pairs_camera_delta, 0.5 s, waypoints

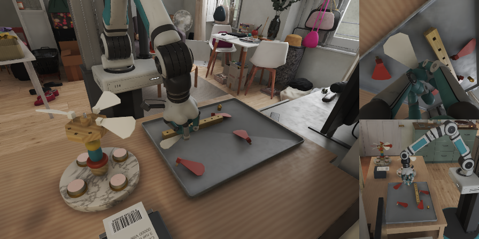R 13 43 604, 10 70 71, 84 -44 31, 25, tips 0 29 98, 12 -3 147, 5 -15 115, -4 -17 114, -12 -4 147. Base. Camera 431, 3 -83 -56

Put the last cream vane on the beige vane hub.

position x=-40 y=-84 z=-65 rotation rx=-4.8 ry=-8.3 rz=-7.6 grip=+6 thumb thumb_x=+0 thumb_y=-1 thumb_z=+2 index index_x=-9 index_y=+1 index_z=-5 middle middle_x=-17 middle_y=-2 middle_z=-20 ring ring_x=+17 ring_y=-1 ring_z=-19 little little_x=+7 little_y=+0 little_z=-3
